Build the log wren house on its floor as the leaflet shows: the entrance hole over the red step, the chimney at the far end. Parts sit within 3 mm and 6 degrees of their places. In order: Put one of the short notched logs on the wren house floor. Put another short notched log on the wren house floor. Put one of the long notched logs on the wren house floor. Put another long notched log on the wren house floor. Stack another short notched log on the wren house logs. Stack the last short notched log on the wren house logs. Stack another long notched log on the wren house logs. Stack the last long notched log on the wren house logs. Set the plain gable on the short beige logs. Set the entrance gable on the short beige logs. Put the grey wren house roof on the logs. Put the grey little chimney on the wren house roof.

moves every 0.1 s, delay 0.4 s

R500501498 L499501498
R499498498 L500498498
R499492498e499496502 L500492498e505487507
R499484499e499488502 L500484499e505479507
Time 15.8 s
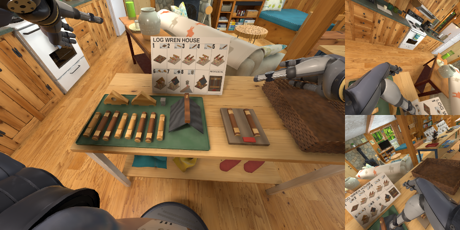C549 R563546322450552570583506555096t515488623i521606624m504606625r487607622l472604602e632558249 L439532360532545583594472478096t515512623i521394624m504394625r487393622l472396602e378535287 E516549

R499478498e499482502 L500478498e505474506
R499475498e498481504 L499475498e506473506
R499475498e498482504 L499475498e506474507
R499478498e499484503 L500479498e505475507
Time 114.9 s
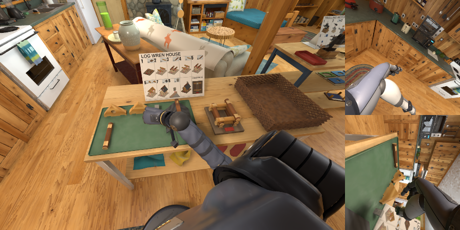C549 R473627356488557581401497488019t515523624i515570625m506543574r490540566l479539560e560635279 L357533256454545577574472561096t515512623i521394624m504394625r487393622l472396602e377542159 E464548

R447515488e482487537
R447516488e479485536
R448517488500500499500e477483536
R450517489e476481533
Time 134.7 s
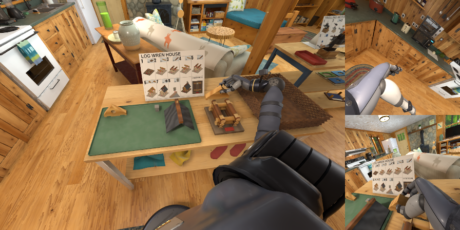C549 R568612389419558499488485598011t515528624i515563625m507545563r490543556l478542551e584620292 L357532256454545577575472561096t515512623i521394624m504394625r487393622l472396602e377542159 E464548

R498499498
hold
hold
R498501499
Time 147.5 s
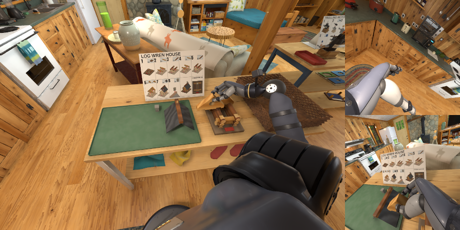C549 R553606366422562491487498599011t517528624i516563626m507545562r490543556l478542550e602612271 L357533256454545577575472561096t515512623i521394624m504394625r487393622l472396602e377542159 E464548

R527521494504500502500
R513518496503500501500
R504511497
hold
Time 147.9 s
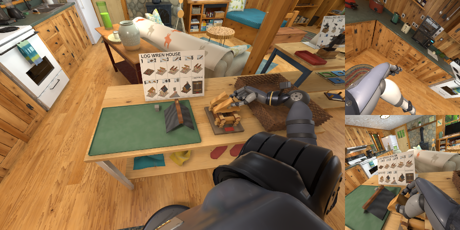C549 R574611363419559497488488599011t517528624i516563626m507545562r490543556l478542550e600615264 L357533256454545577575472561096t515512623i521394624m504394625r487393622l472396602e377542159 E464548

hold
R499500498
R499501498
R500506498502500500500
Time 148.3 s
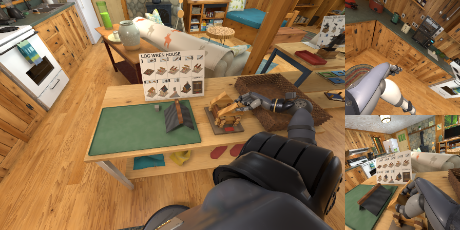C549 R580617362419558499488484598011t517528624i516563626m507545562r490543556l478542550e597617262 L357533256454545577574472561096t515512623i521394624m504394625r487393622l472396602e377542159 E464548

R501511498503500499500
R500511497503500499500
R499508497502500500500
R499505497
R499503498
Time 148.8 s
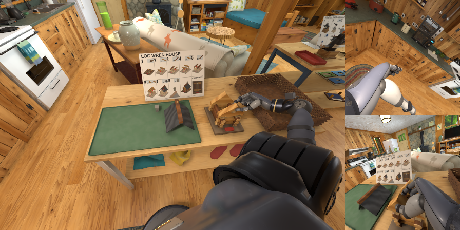C549 R580618362419558499488483598011t517528624i516563626m507545562r490543556l478542550e597618262 L357533256454545577574472561096t515512623i521394624m504394625r487393622l472396602e377542159 E464548

R500502496
hold
R499501499496500500500
R498501503491500499500
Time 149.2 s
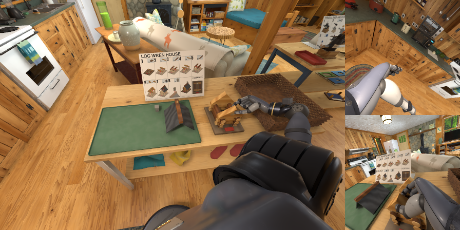C549 R581622362419559501487481597011t517528624i516563626m507545562r490543556l478542550e595619261 L357533256454545577574472561096t515512623i521394624m504394625r487393622l472396602e377542159 E464548

R498502505489500499500
R498503505489500499500
R498502502493500499500
R499500499
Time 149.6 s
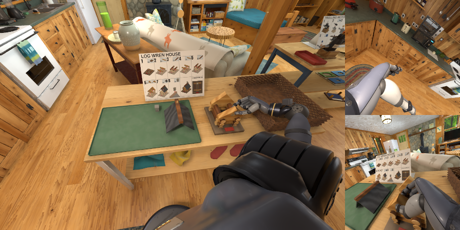C549 R581623362419559500487483598011t517528624i516563626m507545562r490543556l478542550e596619261 L357533256454545577574472561096t515512623i521394624m504394625r487393622l472396602e377542159 E464548

hold
hold
Rt501515496i502485495
R499500498500500501500t500505499i500495499
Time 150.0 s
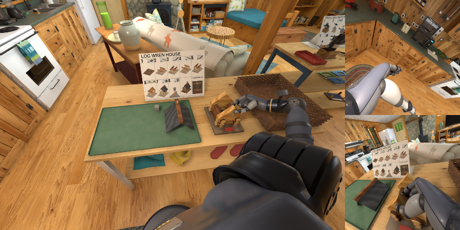C549 R580624364420560491487498599011t517528624i516563626m507545562r490543556l478542550e600615265 L357533256454545577575472561096t515512623i521394624m504394625r487393622l472396602e377542159 E464548

Rt500499500i500501500
R498500498500500500500t500498500i500502500
Rt500497500i500503500
Rt500496500i500504500
R499500498t500492500i500509500m500499505r500498504l500498504
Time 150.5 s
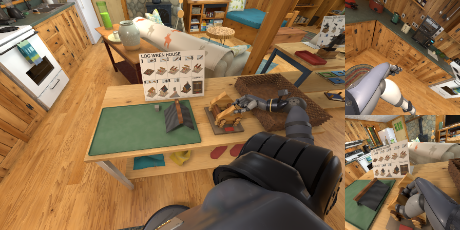C549 R581624364420559491487498599012t517527624i516564626m507545562r490543556l478542550e600615265 L357533256454545577574472561096t515512623i521394624m504394625r487393622l472396602e377542159 E464548

R499498498t499495500i499507500m500499506r500499503l500499503
R497488498502499499500m500501507r500498507l501498505
R495477498504497498500m500500506r500499504
R490472499508494496500t499500500m500500505r500500504l500500502
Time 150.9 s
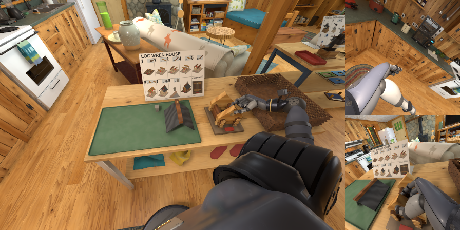C549 R580624364420560491487498599018t517523624i516568626m507545563r490543556l478542551e600615265 L357533256454545577574472561096t515512623i521394624m504394625r487393622l472396602e377542159 E464548

R485472499512491494500m500499504r500500502l500500502
R482477499514490493500r500500502
R482482499514490493500r500500502
R481487499514490492500r500500502l500500502
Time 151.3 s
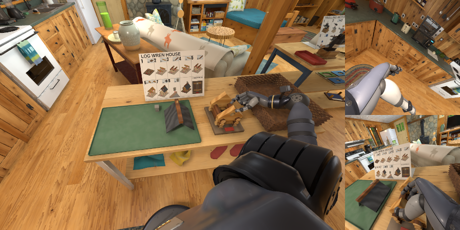C549 R579618364422562491484495599025t516519624i515574626m507544571r490541563l479539556e601614266 L357533256454545577574472561096t515512623i521394624m504394625r487393622l472396602e377542159 E464548

R481490499515490492500r500499501
R480493499515490492500
R480494499515490492500l501500501
R480495499515491492500
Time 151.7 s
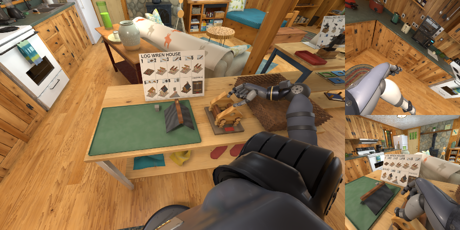C549 R573609365431572494469478592025t515519624i515574626m507543574r490541565l478539558e601613269 L357533256454545577574472561096t515512623i521394624m504394625r487393622l472396602e377542159 E464548

R480497499515491492500
R480498498515491492500
R479498498515491492500
R479500499515491491500e499496517
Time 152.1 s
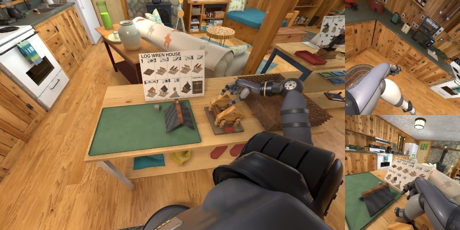C549 R565606366441581502452464580025t515519624i515574626m507543574r490540566l479539560e600613272 L357533256454545577574472561096t515512623i521394624m504394625r487393622l472396602e377542159 E464548

R478501499515491491500
R479501498515492491500
R478502498515492491500
R478503498515492491500
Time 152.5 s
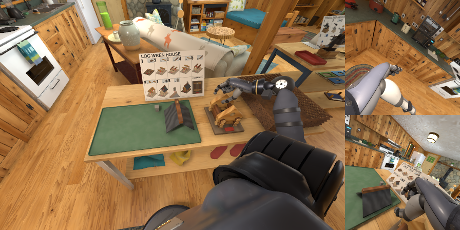C549 R556606367451586513437455564025t515519624i515574626m507543574r490540566l479539560e598615274 L357533256454545577574472561096t515512623i521394624m504394625r487393622l472396602e377542159 E464548

R477504498515492491500
R477505498515492491500
R477505498515493490500
R477506499515493490500
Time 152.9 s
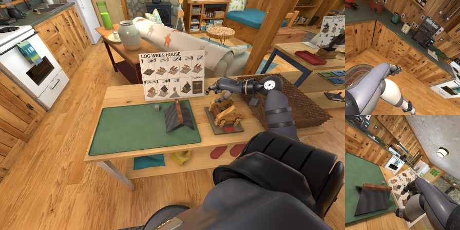C549 R548607368462588527424453544025t515519624i515574626m507543574r490540566l479539560e598615275 L357533256454545577574472561096t515512623i521394624m504394625r487393622l472396602e377542159 E464548

R476507499515493490500
R475508498515493490500
R475509498514493489500
R475511499514493489500
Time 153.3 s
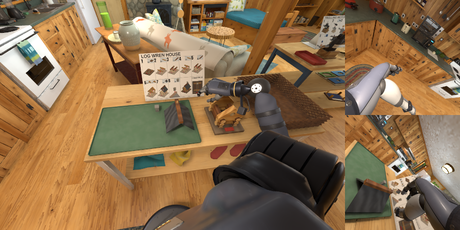C549 R539609369471585543413458525025t515519624i515574626m507543574r490540566l479539560e596616276 L357533256454545577574472561096t515512623i521394624m504394625r487393622l472396602e377542159 E464548

R474512499514493489500
R473513498514493488500
R473514499514494487500
R473517499513494488500
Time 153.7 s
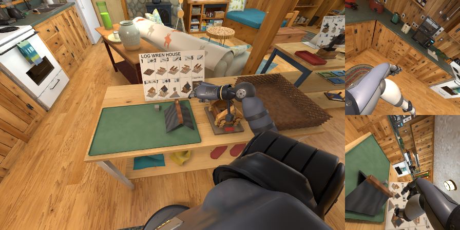C549 R529612370479579558405469508025t515519624i515574626m507543574r490540566l479539560e595617277 L357533256454545577574472561096t515512623i521394624m504394625r487393622l472396602e377542159 E464548

R473518499511494489500
R479519498508496491500
R486517498505498493500
R492511497
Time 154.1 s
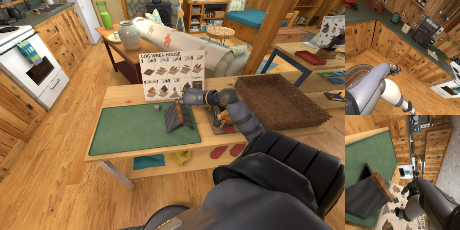C549 R518618371486568572401487494025t515519624i515574626m507543574r490540566l479539560e593618280 L357533256454545577574472561096t515512623i521394624m504394625r487393622l472396602e377542159 E464548

R496504497501499499500
hold
hold
hold
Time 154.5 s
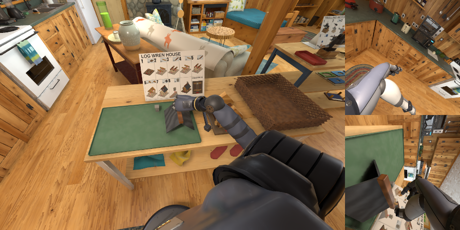C549 R511625372491562578401500488025t515519624i515574626m507543574r490540566l479539560e590620283 L357533256454545577574472561096t515512623i521394624m504394625r487393622l472396602e377542159 E464548

hold
R498501497
R498502496
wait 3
R497506497
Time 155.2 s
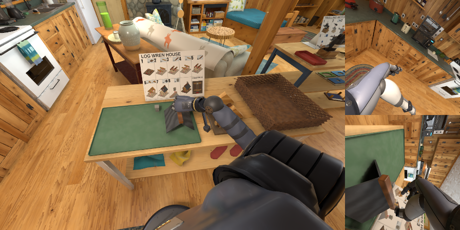C549 R510625372490561578401500488025t515519624i515574626m507543574r490540566l479539560e589620283 L357533256454545577574472561096t515512623i521394624m504394625r487393622l472396602e377542159 E464548

R496512497
R497515497
R498514497
R498513497
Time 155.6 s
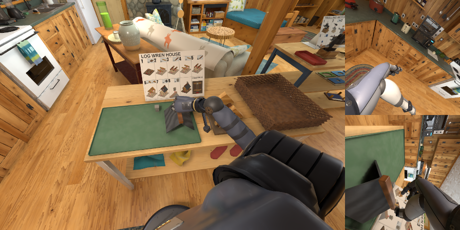C549 R510625372490561578401500488025t515519624i515574626m507543574r490540566l479539560e589620282 L357533256454545577574472561096t515512623i521394624m504394625r487393622l472396602e377542159 E464548

R498511497
R498508497e499498509
R498506497e499498510
Re500496511
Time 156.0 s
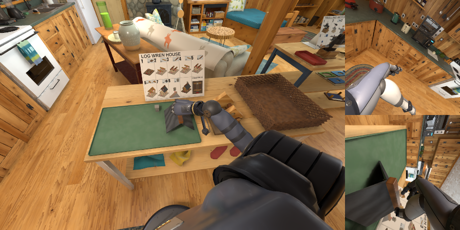C549 R510631372490561578401500488025t515519624i515574626m507543574r490540566l479539560e589621280 L357533256454545577574472561096t515512623i521394624m504394625r487393622l472396602e377542159 E464548

hold
hold
hold
R498501497499499499500t500509500i500490500
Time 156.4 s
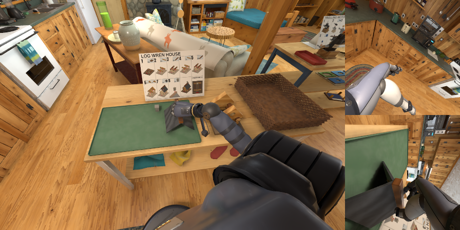C549 R510634372490561578401500488025t515519624i515574626m507543574r490540566l479539560e588622279 L357532256454545577574472561096t515512623i521394624m504394625r487393622l472396602e377542159 E464548

Rt500512500i500486500
R498500498500500500500t500512500i501486499
hold
R499501497t500505498i501492497m500500499l500500499
Rt501513495i502484494m500500497r500500497l500500497
R498501497t502521492i504477491
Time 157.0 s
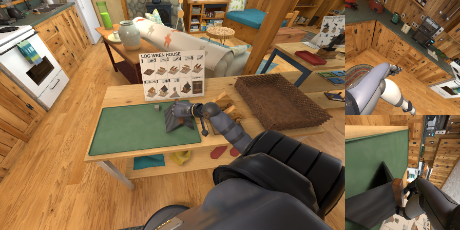C549 R510634372490562578401500487014t515526625i515566626m507543574r490540566l479539560e588622279 L357533256454545577574472561096t515512623i521394624m504394625r487393622l472396602e377542159 E464548

Rt502522492i504479492m500500497r500500497l501500497
Rt502523493m500500497r500500497l501501498
R498499497t502522492i503479491m500500497l501501498
R499489497m500500497r500500497l500500498
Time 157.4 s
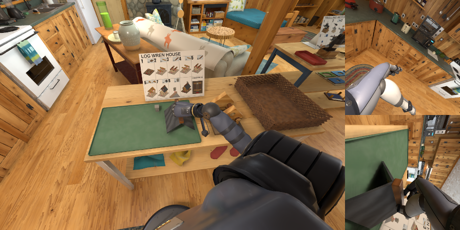C549 R510634372490562578401500488009t515529624i515561625m507543573r490540565l479539559e588622279 L357533256454545577574472561096t515512623i521394624m504394625r487393622l472396602e377542159 E464548

R502476497
R508463498i499478491m500500497r500501497l500500498e510485522
R514454498501500500500
R522451498502500500500t504521493m500500497l500501498
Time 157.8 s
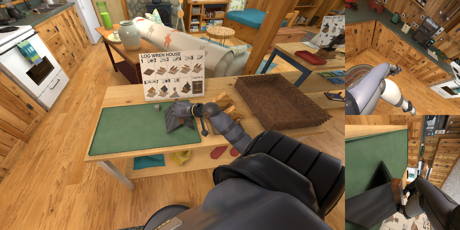C549 R510633372490562578401500488007t517530624i519561625m507544569r490540561l479540555e588622279 L357533256454545577574472561096t515512623i521394624m504394625r487393622l472396602e377542159 E464548

R528453499r499501498
R534457500502500500500e517479509
R539460501502500500500m500501498r500501499l500501499e512485504
R543464501502500500500
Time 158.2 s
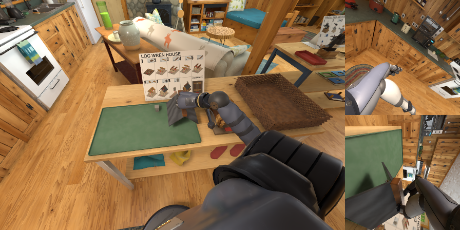C549 R515616372490561579401500488007t516530624i515561625m507544565r490541558l479540553e592618284 L357533256454545577574472561096t515512623i521394624m504394625r487393622l472396602e377542159 E464548

R546468502502500500500r500502499
R549474502503500500500
R552479502503500501500
R554488502502501501500
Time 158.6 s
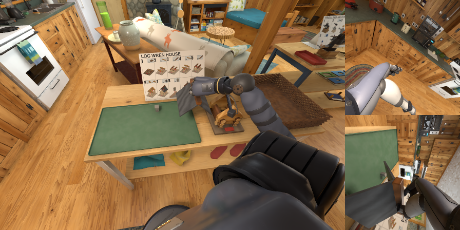C549 R531599373490559580401500488008t516530624i515561625m507544563r490542556l478541551e600610285 L357533256454545577575472561096t515512623i521394624m504394625r487393622l472396602e377542159 E464548

R555498502502501501500
R552513502503500500500
R546528501503500500500
R533540500
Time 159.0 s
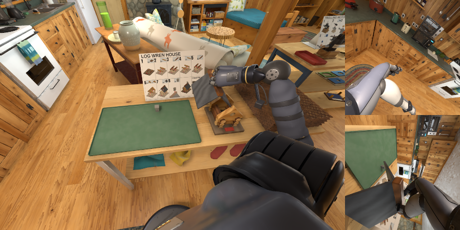C549 R552588374489556582401500487008t517530624i515561625m507545562r490543556l478542551e602608281 L357533256454545577575472561096t515512623i521394624m504394625r487393622l472396602e377542159 E464548

R520544499
R509538499
R503527498
R500513498
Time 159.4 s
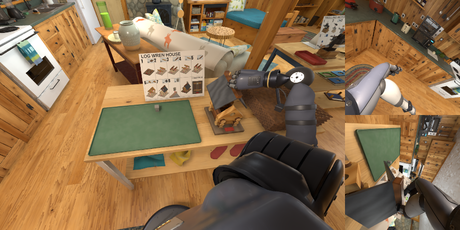C549 R573595376489553584401500487008t517530624i515561625m507545562r490543556l478542551e601612274 L357533256454545577575472561096t515512623i521394624m504394625r487393622l472396602e377542159 E464548

R499504497t500522493
hold
hold
hold
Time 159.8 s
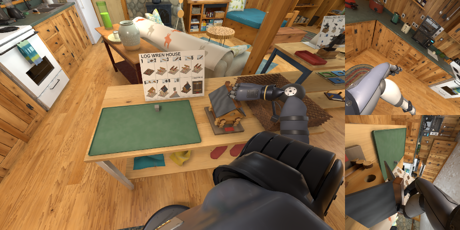C549 R577610376489553584401500488008t517530624i515561625m507545562r490543556l478542551e597618268 L357533256454545577574472561096t515512623i521394624m504394625r487393622l472396602e377542159 E464548

hold
R500499498
R500498498
hold
hold
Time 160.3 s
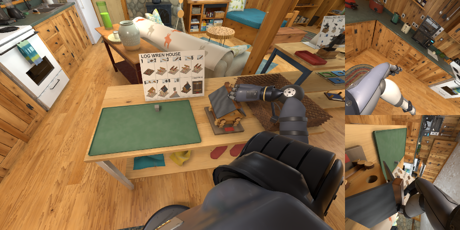C549 R577610376490553584401500488008t516530624i516561625m507545562r490543556l478542551e596618267 L357533256454545577574472561096t515512623i521394624m504394625r487393622l472396602e377542159 E464548

hold
R498504498501499500500
R498509498502499499500
R499509498501499499500
R499506498
